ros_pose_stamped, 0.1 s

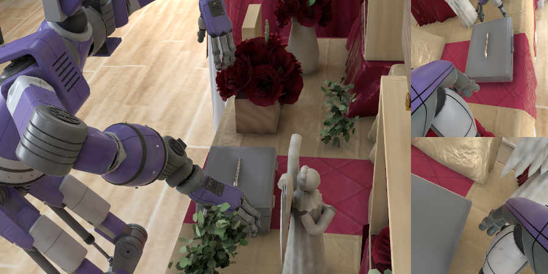R 481 -204 60, 6 15 -99, 100 -5 5, 94, tips 15 -8 124, 21 101 125, 4 101 125, -12 102 122. L 371 206 273, -18 22 -96, -58 76 29, 96, tips 15 12 123, 21 -105 124, 4 -106 125, -13 -106 122. Camera 707 -1252 928, -21 83 -52, 98 20 -7
right_pose: {position: {x: 0.4809, y: -0.2040, z: 0.0596}, orientation: {x: -0.721, y: -0.688, z: -0.074, w: 0.034}}
right_gripper: {position: 0.0937}
right_thumb: {thumb_x: 0.0149, thumb_y: -0.0077, thumb_z: 0.1241}
right_index: {index_x: 0.0210, index_y: 0.1009, index_z: 0.1251}
right_middle: {middle_x: 0.0040, middle_y: 0.1011, middle_z: 0.1253}
right_ring: {ring_x: -0.0124, ring_y: 0.1015, ring_z: 0.1216}
left_pose: {position: {x: 0.3711, y: 0.2060, z: 0.2729}, orientation: {x: 0.316, y: -0.938, z: -0.135, w: 0.050}}
left_gripper: {position: 0.0960}
left_thumb: {thumb_x: 0.0149, thumb_y: 0.0118, thumb_z: 0.1230}
left_index: {index_x: 0.0210, index_y: -0.1052, index_z: 0.1244}
left_middle: {middle_x: 0.0040, middle_y: -0.1057, middle_z: 0.1255}
left_ring: {ring_x: -0.0128, ring_y: -0.1059, ring_z: 0.1215}

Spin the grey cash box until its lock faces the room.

right_pose: {position: {x: 0.4800, y: -0.1849, z: 0.0496}, orientation: {x: -0.721, y: -0.688, z: -0.076, w: 0.037}}
right_gripper: {position: 0.0935}
right_thumb: {thumb_x: 0.0149, thumb_y: -0.0075, thumb_z: 0.1241}
right_index: {index_x: 0.0211, index_y: 0.1015, index_z: 0.1259}
right_middle: {middle_x: 0.0040, middle_y: 0.1010, middle_z: 0.1253}
right_ring: {ring_x: -0.0125, ring_y: 0.1014, ring_z: 0.1217}
left_pose: {position: {x: 0.3711, y: 0.2061, z: 0.2728}, orientation: {x: 0.315, y: -0.938, z: -0.135, w: 0.050}}
left_thumb: {thumb_x: 0.0149, thumb_y: 0.0120, thumb_z: 0.1229}
left_index: {index_x: 0.0210, index_y: -0.1054, index_z: 0.1243}
left_middle: {middle_x: 0.0041, middle_y: -0.1059, middle_z: 0.1255}
